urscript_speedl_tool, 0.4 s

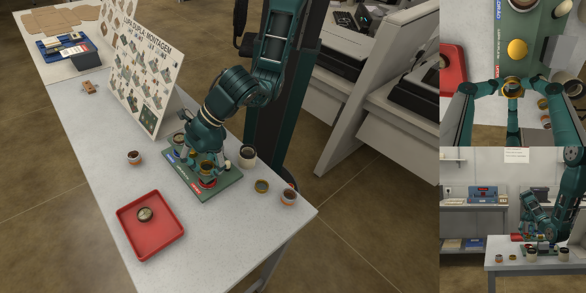R -28 501 406, 0 100 0, 97 0 23, 34, tips 0 -26 152, 21 12 152, -22 13 152. Base. Camera 588, 1 73 69, 100 -1 0

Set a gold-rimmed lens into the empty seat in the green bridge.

speedl(in_tool([0.000, 0.000, 0.001, 0.00, 0.00, 0.00]), a=5)
rq_move(198)
set_thumb([0.000, -0.022, 0.006])
set_index([0.025, 0.013, 0.009])
set_middle([-0.025, 0.014, 0.010])
set_base([0.000, 0.000, 0.000])
